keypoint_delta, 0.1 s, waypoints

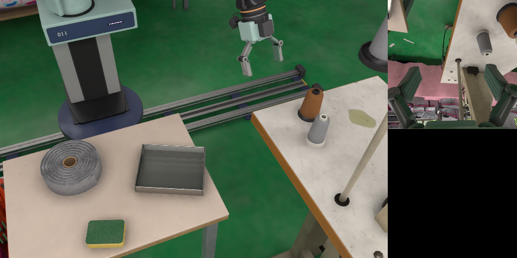R 187 638 777, 25 89 -37, 82 0 57, 96. Camera 941, 0 75 66, 100 0 0

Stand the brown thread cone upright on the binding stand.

R505530509519541582540444439
